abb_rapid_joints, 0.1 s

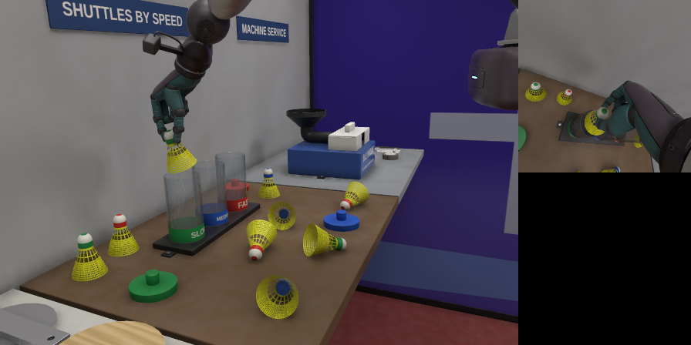R joints -27 56 -24 81 -7 15 46, 697 83 1039, 1 2 -100, 93 -36 0, 11, tips 15 28 125, 15 66 126, 6 44 69, -10 41 61, -21 40 55. Torso joints 870. Base. Camera 229 798 1172, 35 -90 -25, -93 -36 -4
MoveAbsJ [-26.7,56.4,-24.1,80.7,-7.1,14.7,46.2], vmax, fine, tool0;
g_MoveTo 11.3;
Set_thumb [14.6,28.2,124.9];
Set_index [14.8,65.5,125.9];
Set_middle [6.2,43.5,69.1];
Set_ring [-9.9,40.7,61.1];
Set_little [-21.1,40.3,55.4];
Set_torso [869.8];
Set_base [0.0,0.0,0.0];

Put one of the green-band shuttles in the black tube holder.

MoveAbsJ [-26.7,56.8,-24.1,80.7,-7.0,14.5,46.3], vmax, fine, tool0;
g_MoveTo 0.0;
Set_thumb [15.0,33.8,123.8];
Set_index [15.3,60.3,124.8];
Set_middle [6.1,43.4,69.5];
Set_ring [-10.0,40.9,61.2];
Set_little [-20.6,39.8,55.4];
Set_base [-0.1,-0.1,0.0];
